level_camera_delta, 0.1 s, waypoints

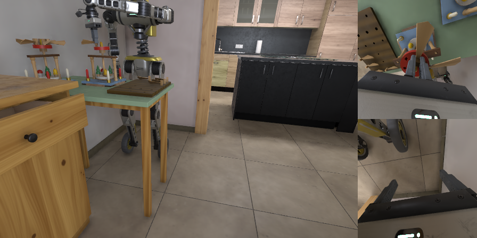R -546 562 1855, 6 100 6, -99 5 16, 110. L -494 -1 1240, 3 100 -3, -74 4 67, 10. Base. Camera 1032, 1 36 93, 100 -4 0

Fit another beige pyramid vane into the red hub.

R500500500 L500502500501500501511 B500500500
